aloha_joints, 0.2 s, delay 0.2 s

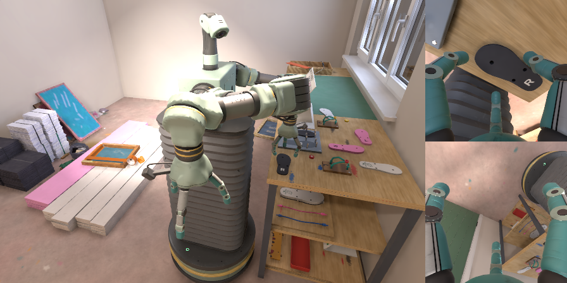R joints 111 22 72 112 32 112 -83, 165 -589 277, 0 0 -100, 0 100 0, 142, tips 0 -82 147, 71 41 147, -71 41 147. L joints 77 26 -91 124 -139 111 36, 371 70 53, 0 0 -100, 90 -43 0, 92, tips 0 54 147, 47 -27 147, -47 -27 147. Torso joints 326. Base. Camera 342 -974 709, -27 81 -52, 95 30 -3
[1.348, 0.458, -1.589, 2.156, -2.432, 1.929, 0.633, 0.65, 0.000, 0.054, 0.147, 0.047, -0.027, 0.147, -0.047, -0.027, 0.147, 1.940, 0.377, 1.258, 1.955, 0.558, 1.946, -1.453, 1.00, 0.000, -0.082, 0.147, 0.071, 0.041, 0.147, -0.071, 0.041, 0.147, 0.326, 0.000, 0.000, 0.000]

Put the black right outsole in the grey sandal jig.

[1.260, 0.457, -1.624, 2.109, -2.515, 1.884, 0.620, 0.64, 0.000, 0.052, 0.147, 0.045, -0.026, 0.147, -0.045, -0.026, 0.147, 1.940, 0.377, 1.258, 1.954, 0.558, 1.946, -1.453, 1.00, 0.000, -0.082, 0.147, 0.071, 0.041, 0.147, -0.071, 0.041, 0.147, 0.326, 0.000, 0.000, 0.000]
